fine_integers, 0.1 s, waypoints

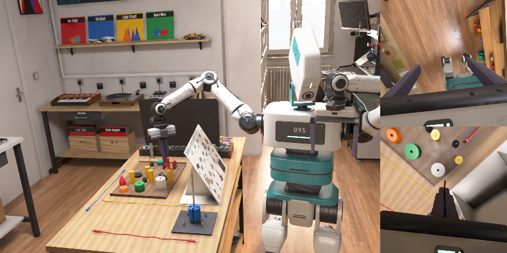R 197 -632 177, 9 10 -99, -73 68 0, 3. L 345 142 353, 0 0 -100, 0 -100 0, 128. Base. Camera 1690 181 890, -87 -39 -31, -39 92 -7
19729,-63166,17656,-12014,27686,835,272,34468,14207,35253,31413,15,4,12800,0,0,0

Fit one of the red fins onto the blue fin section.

21961,-61405,18156,-13301,27039,980,44,34442,14194,35202,31401,15,-4,12800,1,-3,2
